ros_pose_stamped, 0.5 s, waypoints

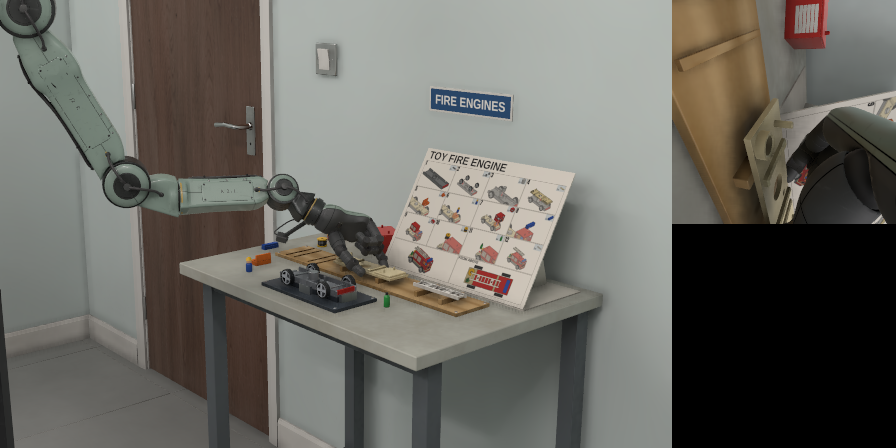R 670 -392 28, 1 -77 -64, 100 0 1, 31, tips 19 21 149, 20 91 150, 8 52 86, -13 48 76. Base. Camera -753 -1954 648, 63 74 -24, 76 -65 0
pose: {position: {x: 0.6703, y: -0.3924, z: 0.0284}, orientation: {x: 0.642, y: 0.639, z: -0.296, w: 0.304}}
gripper: {position: 0.0310}
thumb: {thumb_x: 0.0195, thumb_y: 0.0215, thumb_z: 0.1486}
index: {index_x: 0.0196, index_y: 0.0906, index_z: 0.1501}
middle: {middle_x: 0.0079, middle_y: 0.0525, middle_z: 0.0861}
ring: {ring_x: -0.0134, ring_y: 0.0485, ring_z: 0.0764}
base: {forward: 0.0000, left: 0.0000, turn_left: 0.000}

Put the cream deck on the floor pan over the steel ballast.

pose: {position: {x: 0.6707, y: -0.3927, z: 0.0492}, orientation: {x: 0.642, y: 0.638, z: -0.296, w: 0.304}}
gripper: {position: 0.0160}
thumb: {thumb_x: 0.0215, thumb_y: 0.0485, thumb_z: 0.1426}
index: {index_x: 0.0236, index_y: 0.0646, index_z: 0.1441}
middle: {middle_x: 0.0079, middle_y: 0.0525, middle_z: 0.0785}
ring: {ring_x: -0.0134, ring_y: 0.0495, ring_z: 0.0713}
